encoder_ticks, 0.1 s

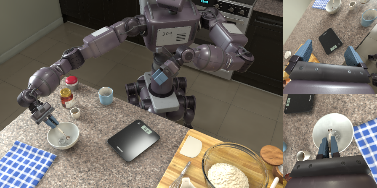R joints 39 73 -6 41 -66 88 -76, 613 -694 1020, 48 59 -65, 71 -70 -11, 9. L joints 90 27 -54 101 -112 55 161, 572 -195 1191, 26 -80 -55, -84 10 -54, 94. Torso joints 218. Camera 1520 -473 2044, -70 15 -70, 20 98 1
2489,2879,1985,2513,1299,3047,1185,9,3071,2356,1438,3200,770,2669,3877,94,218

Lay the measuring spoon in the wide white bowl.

2513,2857,1981,2471,1291,3059,1083,0,3071,2356,1438,3200,770,2669,3876,94,218
